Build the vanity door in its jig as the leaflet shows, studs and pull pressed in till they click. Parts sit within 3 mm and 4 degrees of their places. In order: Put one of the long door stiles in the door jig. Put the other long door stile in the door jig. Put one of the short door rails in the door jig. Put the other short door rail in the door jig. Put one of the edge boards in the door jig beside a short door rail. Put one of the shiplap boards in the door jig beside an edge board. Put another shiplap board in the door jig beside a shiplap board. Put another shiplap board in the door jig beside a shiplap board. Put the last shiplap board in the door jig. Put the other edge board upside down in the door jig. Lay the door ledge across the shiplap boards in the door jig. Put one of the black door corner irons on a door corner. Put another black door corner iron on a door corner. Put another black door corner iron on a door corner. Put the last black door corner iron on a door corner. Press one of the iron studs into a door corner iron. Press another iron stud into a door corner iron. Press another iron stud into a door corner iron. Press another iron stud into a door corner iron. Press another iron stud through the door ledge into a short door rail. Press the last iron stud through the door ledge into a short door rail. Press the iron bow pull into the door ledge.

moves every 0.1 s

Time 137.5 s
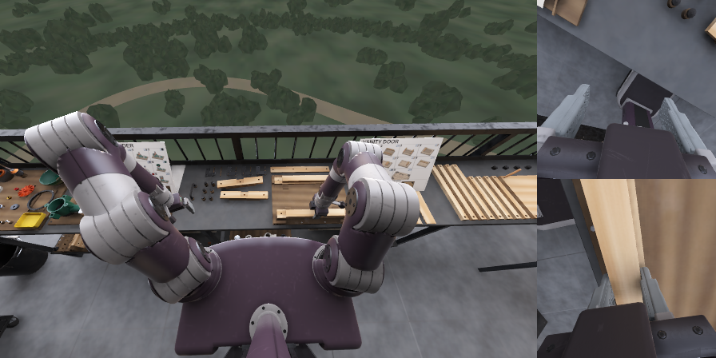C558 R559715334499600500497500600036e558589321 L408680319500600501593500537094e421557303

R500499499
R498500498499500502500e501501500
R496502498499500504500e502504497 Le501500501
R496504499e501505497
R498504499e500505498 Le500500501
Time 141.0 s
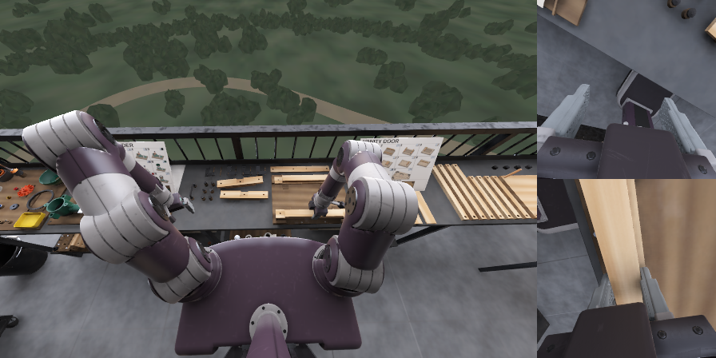C558 R558716333496600498497502600036e558589322 L408680319500600500593500537094e421556303

R501504499
R504501499
R505501499
R503502499500500498500
R501504500500501497500
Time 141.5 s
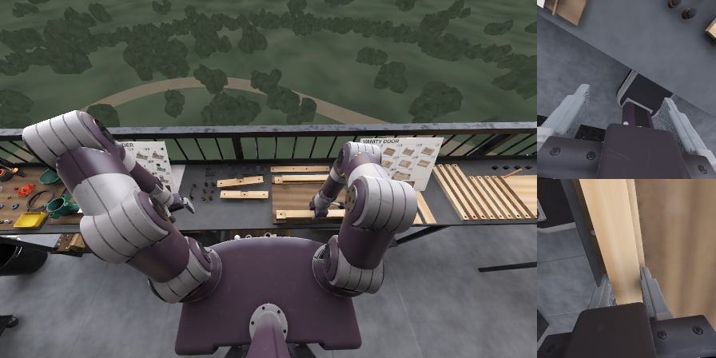C558 R559718333497600498497502600036e559591322 L408680319500600501593500537094e421556303

R501505500500501497500
R500504498500500498500
R499502496
R500500495
R500501494
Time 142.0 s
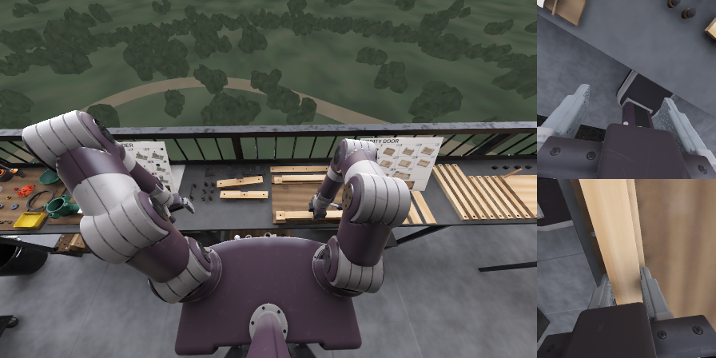C558 R559719333500600498498502600036e557592326 L408680319500600501593500537094e421556303

R500502497
R499503498
R500503499
hold
R500500499
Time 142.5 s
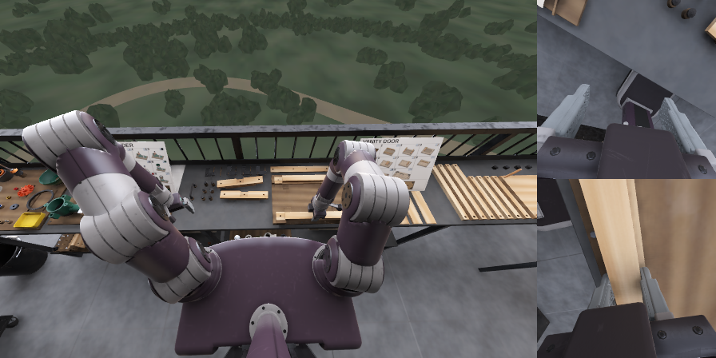C558 R558721333500600498498502600036e557594326 L408680319500600501593500537094e421556303

R500500499
hold
hold
hold
R500501499500500500513
hold
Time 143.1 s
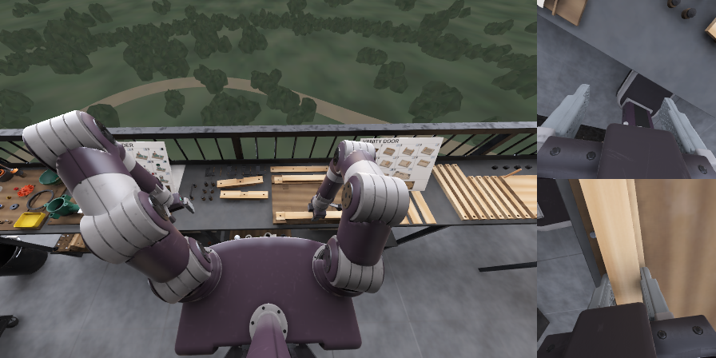C558 R558721333500600498498502600036e557594326 L408680319500600501593500537094e421556303

hold
hold
hold
hold
R500492498
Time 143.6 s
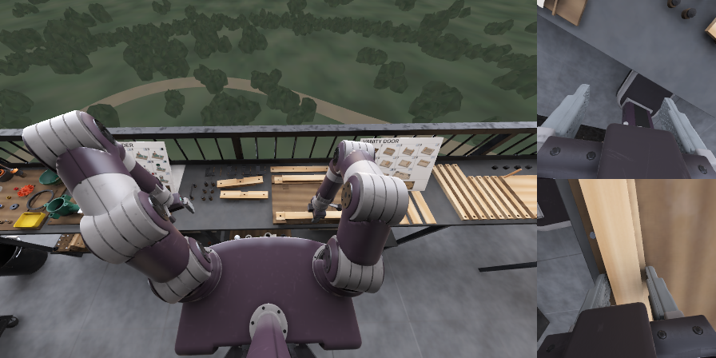C558 R558721332500600498498502600049e557594326 L408680319500600500593500537094e421556303

R500484499
R498473500
R493466502500500500504
R475471509
R456482517
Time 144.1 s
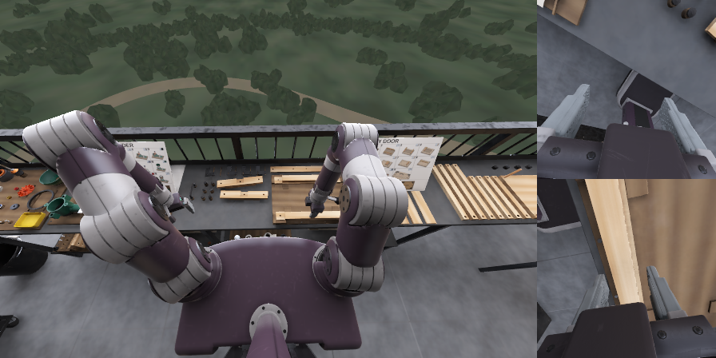C558 R551707336500600499498501600053e552581328 L408679320500600501593500537094e420556303

R447491520500501500500
R446496522
R454498519
R463498516
R468498514501501501500
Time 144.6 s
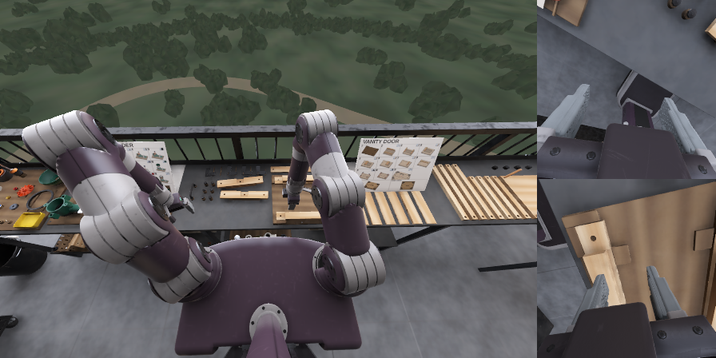C558 R527705344500600499499501600053e531579336 L408680319500600500593500537094e421556302

R468498515
R458497520
R447497523
R443498522
R444498521501501501500
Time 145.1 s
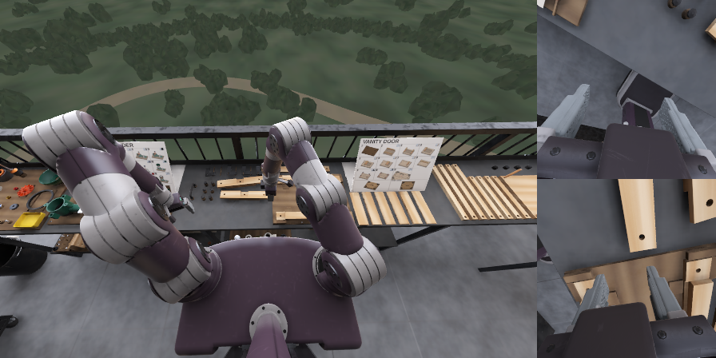C558 R502705356502600500499500600053e515582332 L408680319500600500593500537094e421556302

R452499518
R460499515500501502500
R472499510
R483499506
R492499502
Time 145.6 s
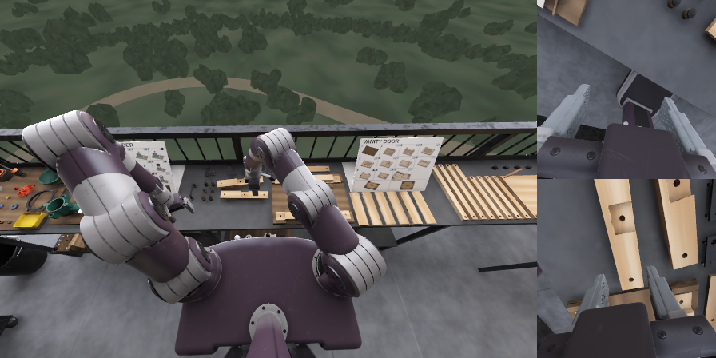C558 R485704362501600500501500600053e506589330 L408680319500600501593500537094e421556302

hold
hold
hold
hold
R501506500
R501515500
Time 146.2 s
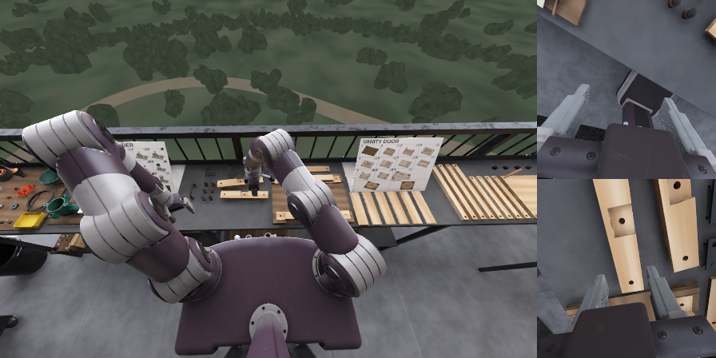C558 R485706363500600500501500600053e506590330 L408680319500600501593500537094e421556303

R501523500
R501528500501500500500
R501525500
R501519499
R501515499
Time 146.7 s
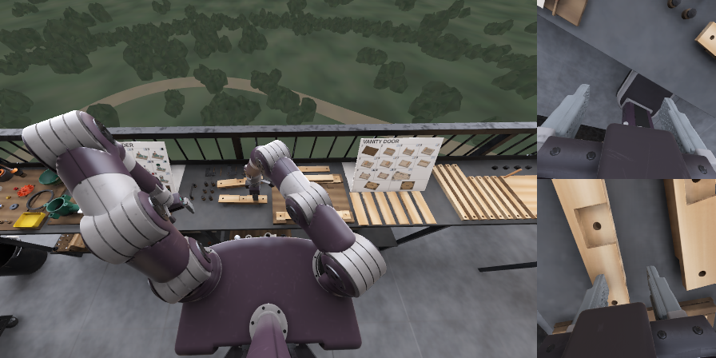C558 R484719363500600500501500600053e505602332 L408680319500600501593500537094e421556303

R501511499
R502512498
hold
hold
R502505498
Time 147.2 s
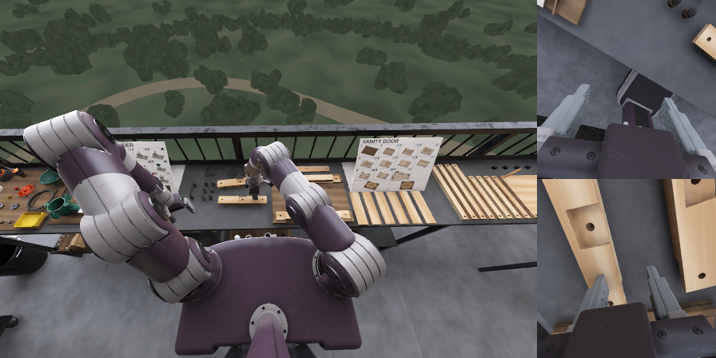C558 R484719364500600499501501600052e504603333 L408680320500600501593500537094e421556304

R502498497
R502488495
R500476493
R498471486501499501500
R497472482
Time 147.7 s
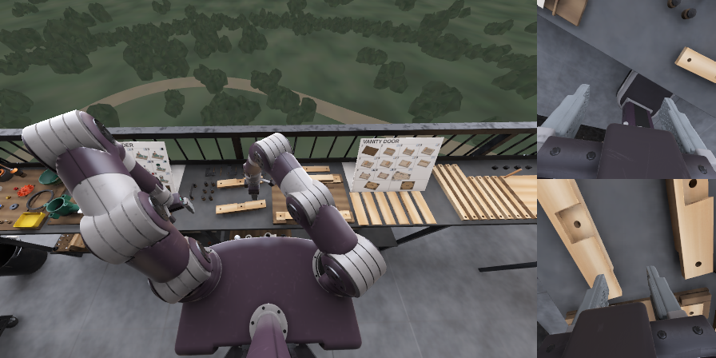C558 R484710359499600501500499600053e504593330 L408679319500600501593500537094e421556302

R498478484500499500500
R499486489
R500493494
hold
hold
hold
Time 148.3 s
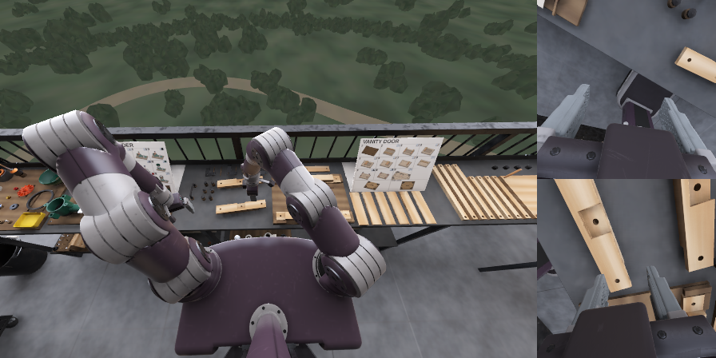C558 R483704355500600501499499600053e503586327 L408680319500600500593500537094e421556302

R499499492500496500500
R498499485500492500500
R498499482500491500500
R498498484500491500500
R499499489
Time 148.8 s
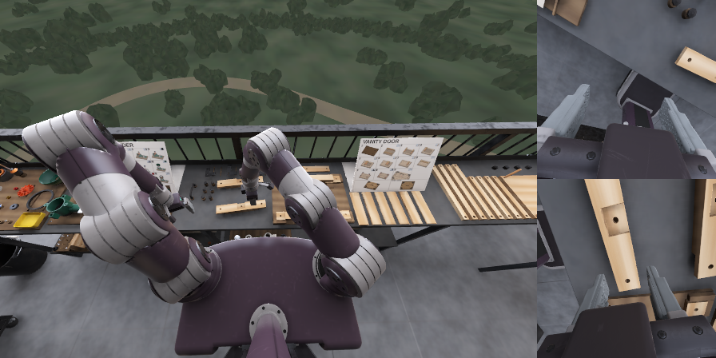C558 R482704348500600500486500599053e501584324 L408680319500600501593500537094e421556303

hold
R501500499499500500500
hold
hold
hold
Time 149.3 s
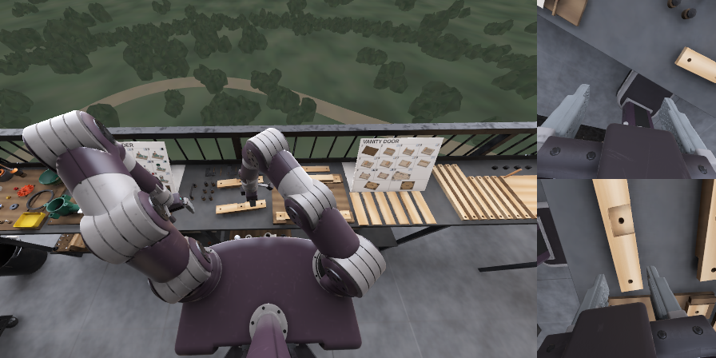C558 R482704348500600499485501599053e501584324 L408680319500600500593500537094e421556302

R501506499
R501514499
R501523499501500500500
R501527500
R501525499
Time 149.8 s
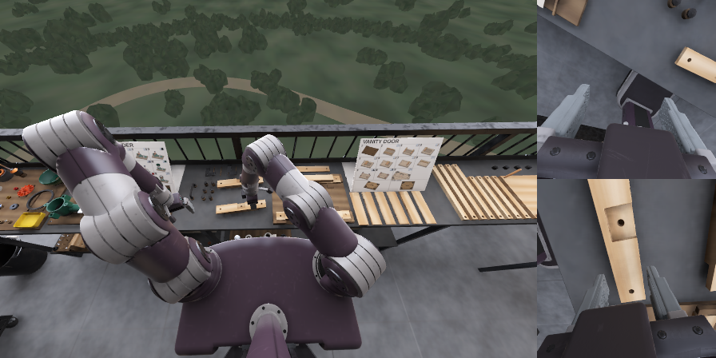C558 R482714348500600500485500599053e499592326 L408680319500600501593500537094e421556303

R501519499
R501515499
R501512499
R501506499
hold
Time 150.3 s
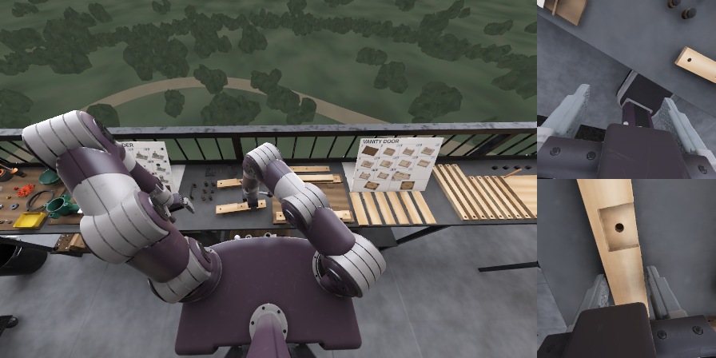C558 R482722348500600500485500599053e498600327 L408680319500600501593500537094e421556303

hold
R501499499500500500460
R501499499500500500460
R501499499500500500460
R501499499500500500490
R501499499500500500490
R501499499500500500490
hold
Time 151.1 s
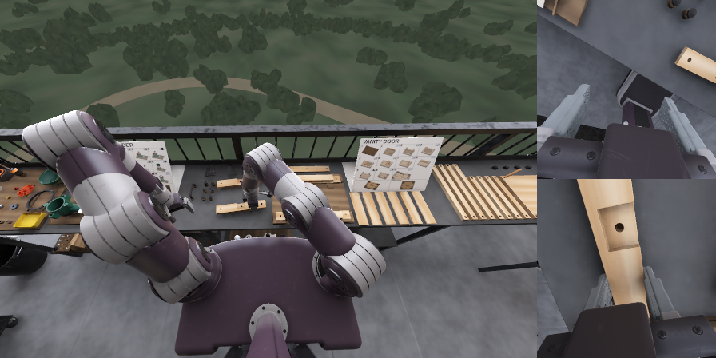C558 R482722347500600500485500599043e498599327 L408680319500600500593500537094e421556303

hold
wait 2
R501491500
R502481499
R506468499
R511461498500503500500
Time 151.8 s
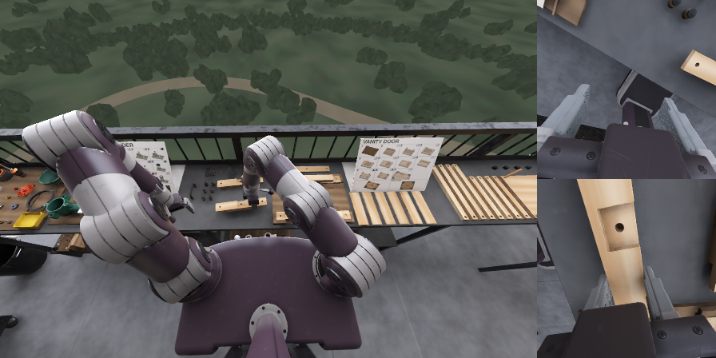C558 R484712347500600501486499599043e500592326 L408680319500600500593500537094e421556302

R518470497500518500500
R524486496500533500500
R526495496499539501500
R526498496499540501500
R525500496500541500500
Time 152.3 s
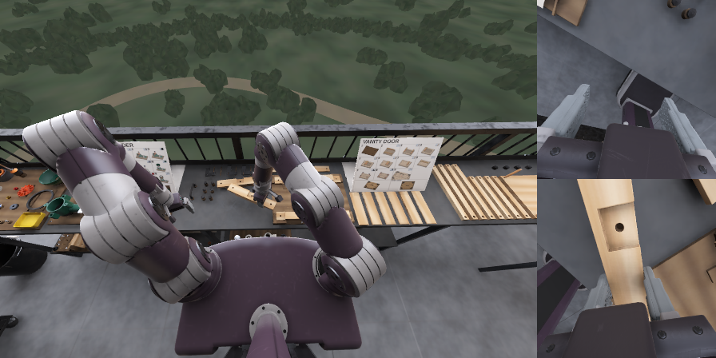C558 R496706346500600500548500588043e507582327 L408680319500600500593500537094e421556302

R524500496500540500500
R525499496500540501500
R525499496500540501500
R527500496499540500500
R527501496499537500500
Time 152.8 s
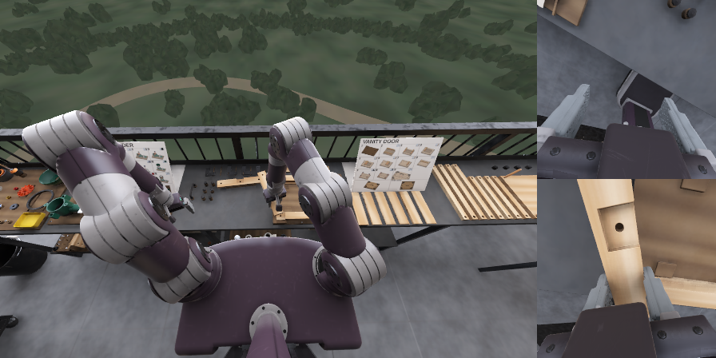C558 R510707344500600500596500529043e515581331 L408680319500600501593500537094e421556303

R524505497500529501500e513504511 Le500500499
R520511497501521500500e510509512 Le500500499
R512515498501511500500
R505515498
R502509498
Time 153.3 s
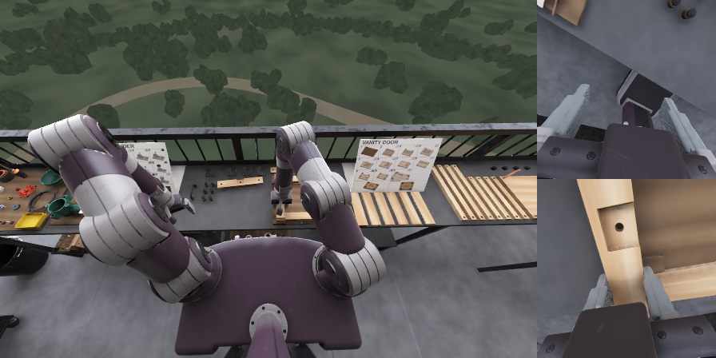C558 R516715343500600500600500503043e519588335 L408681319500600500593500537094e421558302

hold
hold
hold
R500502500502500501500
R500504501504500500500
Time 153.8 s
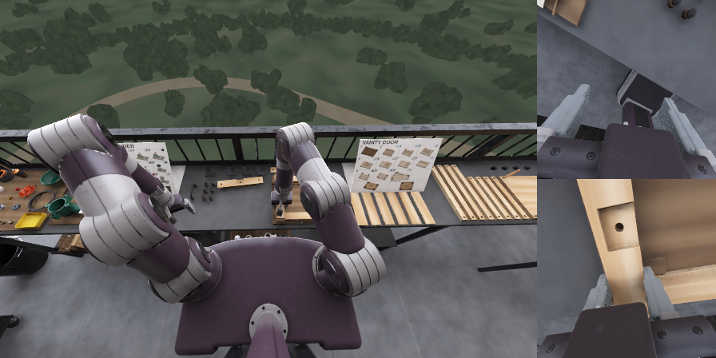C558 R516716343500600502600500503043e519589336 L408681319500600501593500537094e421558302

R501505500
R501505499502500500500
R500503498
hold
R501500498498500500500
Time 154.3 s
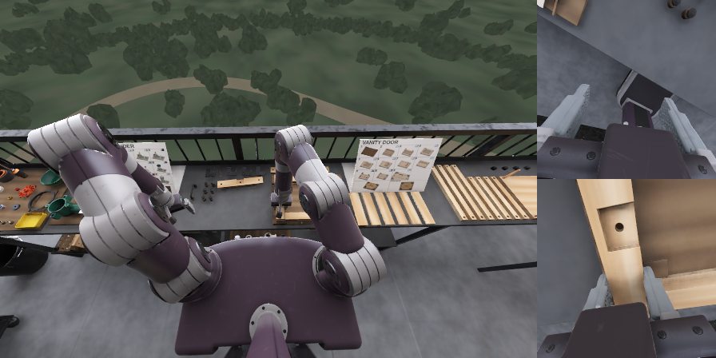C558 R516718343500600504600500503043e518591336 L408681319500600500593500537094e421558302

R501502499496500500500
R501504500
R502505500
R503503499
R503501499
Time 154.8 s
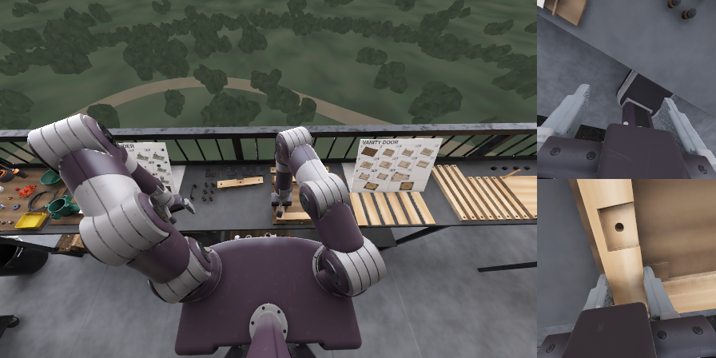C558 R517721343500600500600500503043e519593337 L408681319500600500593500537094e421558302

R502500499
R501500499
R501500499
hold
hold
R500500500500500500510
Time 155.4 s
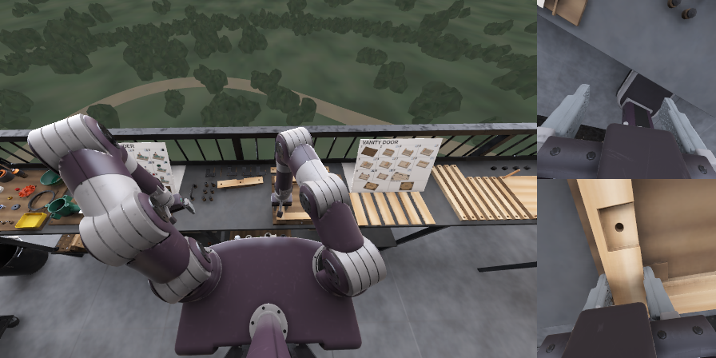C558 R517721343500600500600500503043e519594337 L408681319500600500593500537094e421558302

hold
R501500499
hold
hold
hold
R501491499 L505501506500503500460
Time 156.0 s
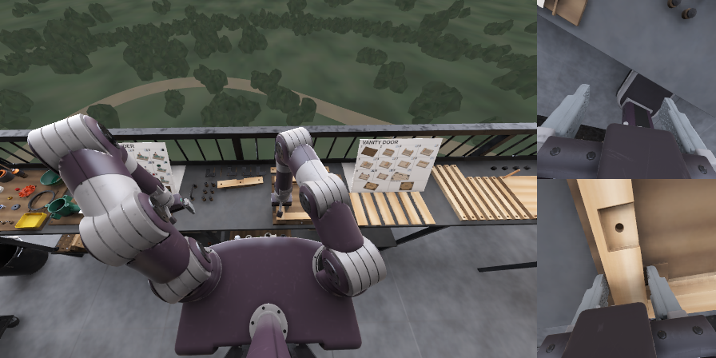C558 R517721343500600500600500503053e519594337 L408681319500600500593500537094e421558302

R502481499 L510505514500508500460
R507468498 L517509526500517500474
R517461495 L523512536500526500500
R536463491 L527515542501534500500
R554471486 L528516543501539500500
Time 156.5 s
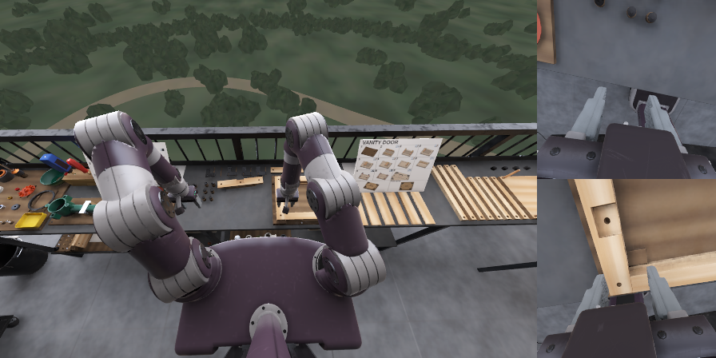C558 R525705342500600501600500503053e527578334 L417687335500600500600500500053e428564314

R563476483500501500500 L527514542501541500500
R566477482499502500500 L526514541501543500500
R564477483499507499500 L524514539501542499500
R564477483500512499500 L524514540501542499500
R563477483500515499500 L525514542502541499500
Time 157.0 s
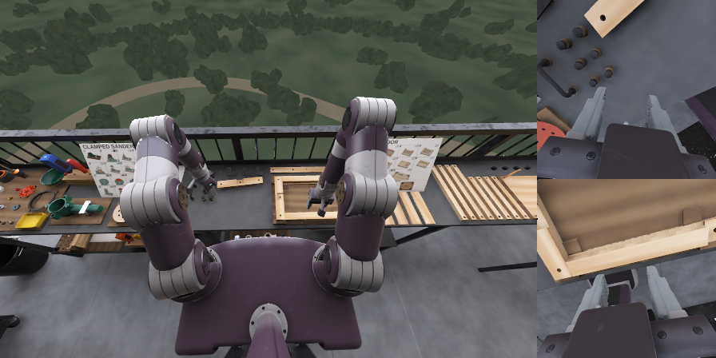C558 R558692333499600501600501493053e558565329 L430696358500600499571499429053e438576327

R561478484499516499500 L526515542502540499500
R544484489499512499500 L520511531501529500500
R526489494500507499500 L512507520501516500500
R519491496500504500500 L507505515501511499500
R517492496500504500500 L507505514501510499500
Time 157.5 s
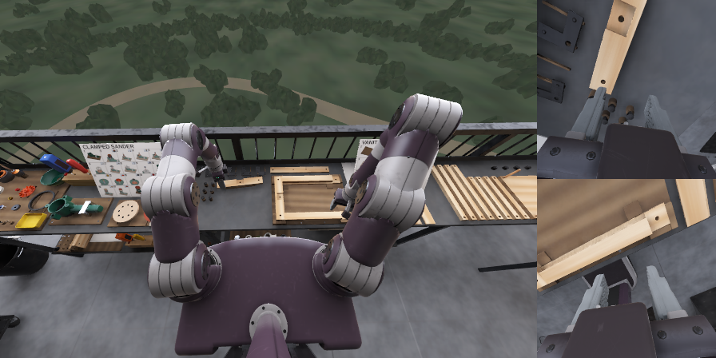C558 R579685327500600500597500475053e574558319 L440701373500600499530499405053e444587334

R517492496500504500500 L508505514501510500500
R517493496500503501500 L509504514501509500500
R517493496500503501500 L509504514501508500500
R513494496 L507504511501506500500
R506497497
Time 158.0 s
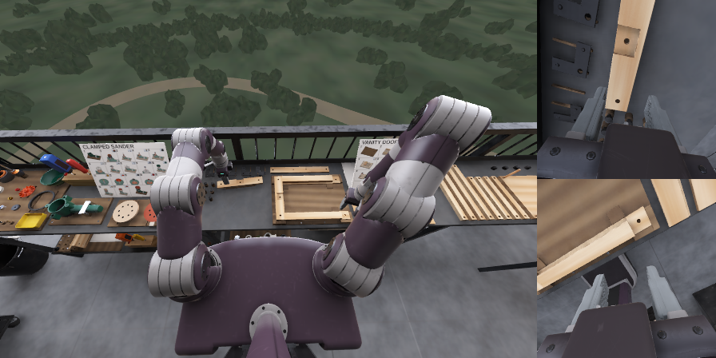C558 R587681326499600500595501470053e579556313 L444704381500600500514500401053e447594337

R501499498
L499499499
hold
hold
hold
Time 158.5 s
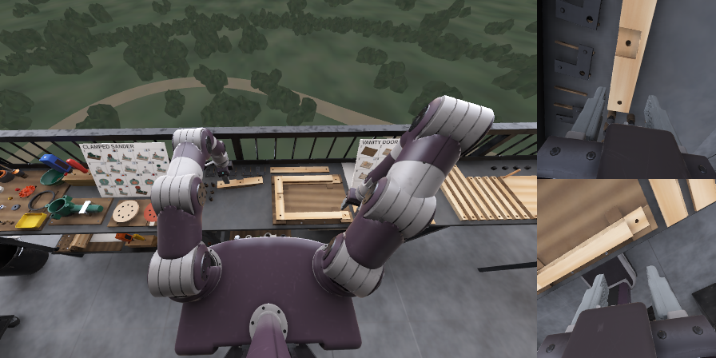C558 R588681326499600500595501470053e580556313 L444704382500600500514500401053e448594337

hold
R498499499 L498500499
hold
hold
hold
L499506499500501500500
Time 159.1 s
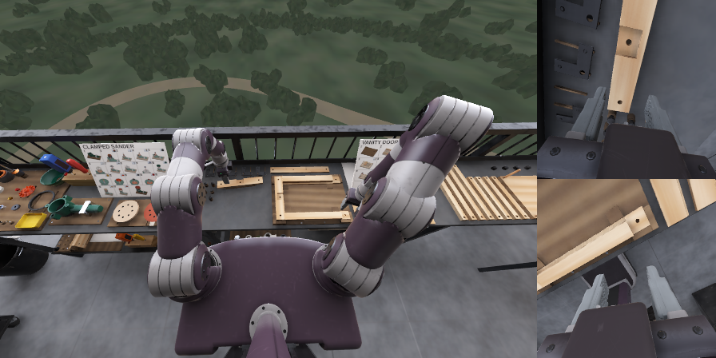C558 R588681326499600500595501470053e580556313 L444705382500600500514500401053e447594337

L499514500
L498523501
L498529502
L498526501
L499519500
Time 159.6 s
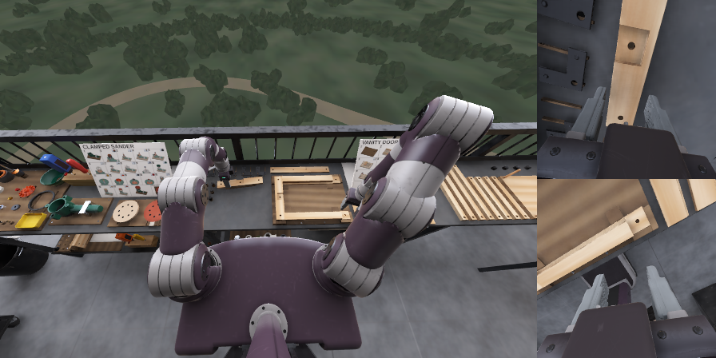C558 R588681326499600500595501470053e580556313 L443717383500600500513500401053e447606338

L499515499
L499512499
L500506499
L500501499
hold
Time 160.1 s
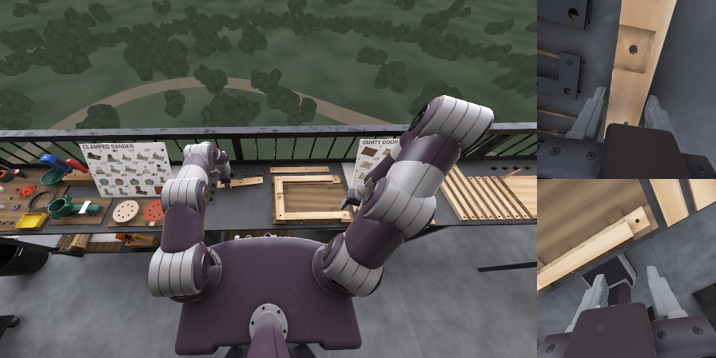C558 R588681326499600500595501470053e580556313 L443722383500600500513500401053e447611339

hold
L499499499500500499460
L499499499500500499460
L500499499500501500460
L500499499500501500490
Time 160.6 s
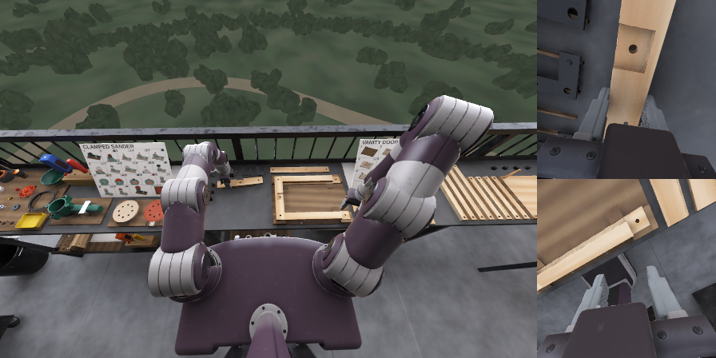C558 R588681326499600500595501470053e580556313 L443722383500600500512500401044e447611339

L500499499500500500490
L499499499500500500490
hold
hold
L500499499
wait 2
L500492499
L499482499
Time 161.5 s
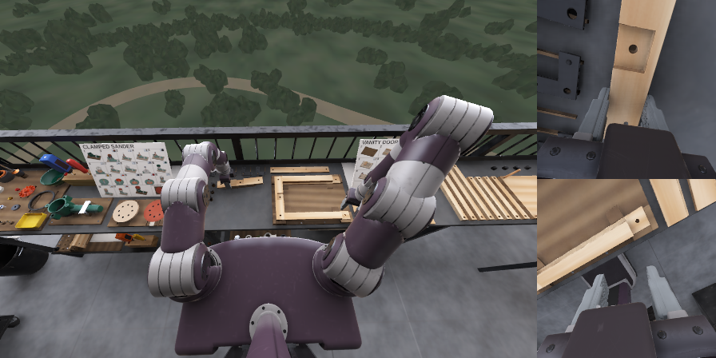C558 R588681326499600500595501470053e580556313 L443721382500600500512500401044e447610339

L499469496
L499462490500497500500
L498469480500484500500
L497483470499470499500
L496493466499463499500
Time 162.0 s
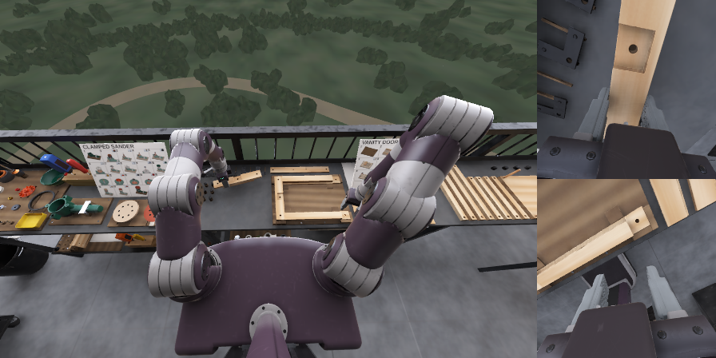C558 R588681326499600500595501470053e580556313 L442707375500600501535501406044e446592335

L496497467499461500500
L497499469499461500500
L497500469499461500500
L497500469499461500500
L497499468499462500500
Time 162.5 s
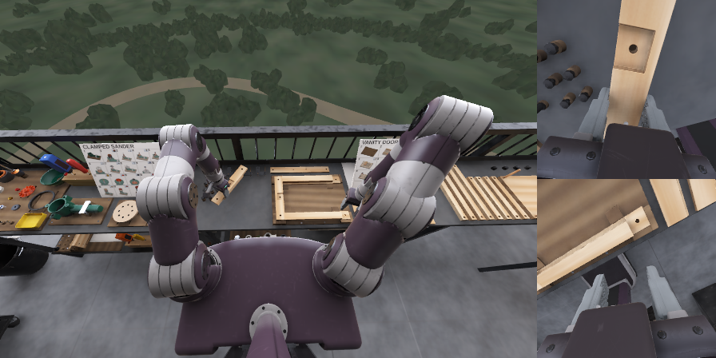C558 R588681326499600500595501470053e580556313 L441707358500600500590500455044e444585331

L497499469500467500500
L497500472500473500500
L498500476499480499500
L498499483499487499500
L499499491500494500500
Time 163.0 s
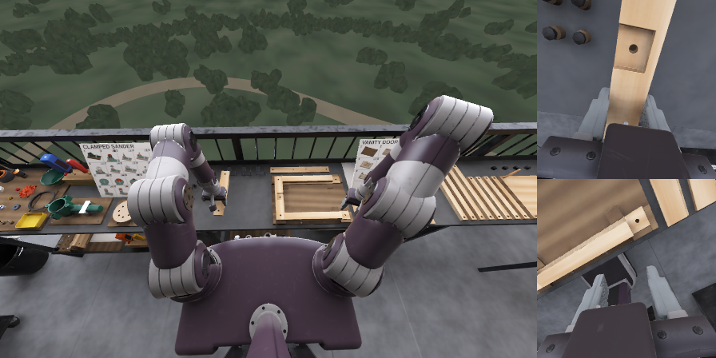C558 R588681326499600500595501470053e580556313 L440707345501600500600499500044e442583328

hold
L500499499
hold
hold
B500498500
B500494500
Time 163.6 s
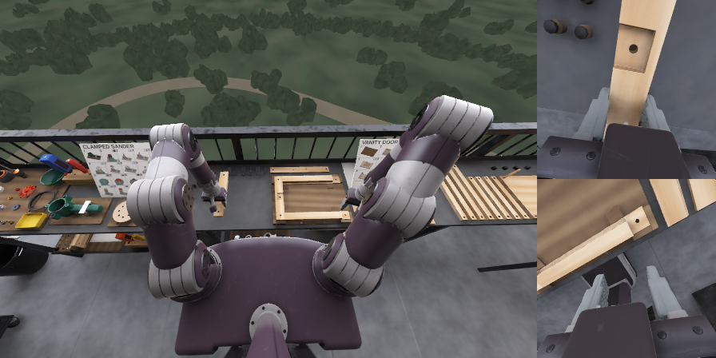C558 R588681326499600500595501470053e580556313 L440707344500600500600500502044e442582328

B500487500
B500480500
R503501499 B500474500
B500467500
B500461500
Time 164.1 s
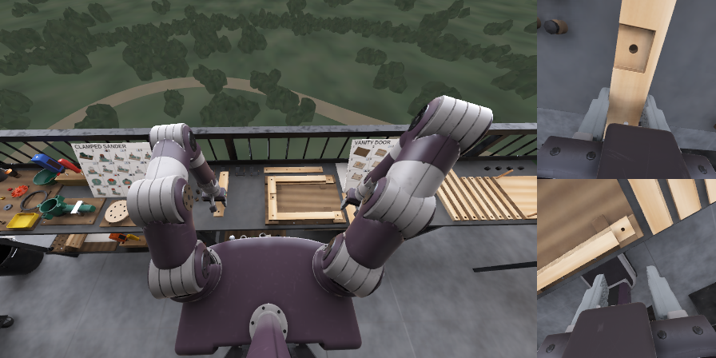C558 R588681326499600500595501470053e581556313 L440707344500600500600500502044e443582328

B500455500
B500450500
B500446500
B500441500
B500436500
